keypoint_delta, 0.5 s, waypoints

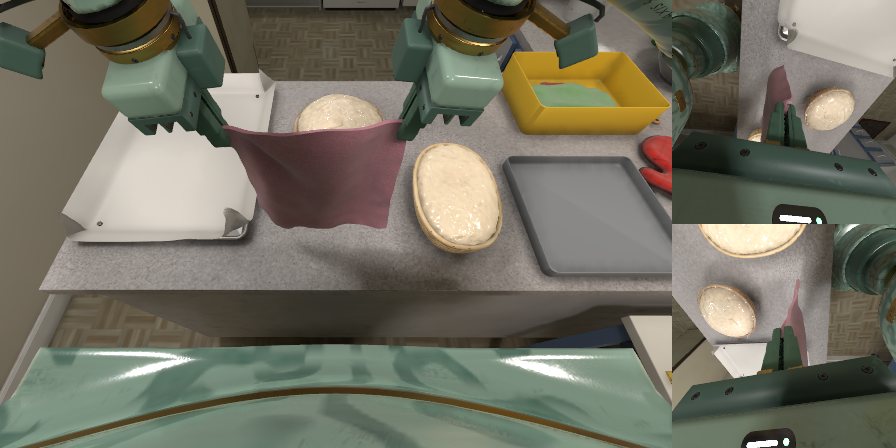R 84 233 267, -14 97 19, 3 19 -98, 3. L -136 234 257, 10 98 19, -4 -19 98, 3. Base. Head 0 60. Camera 548, 0 87 50, 100 0 0

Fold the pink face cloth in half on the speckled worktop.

R499542488505509458505501467 L506541490491510457491502465
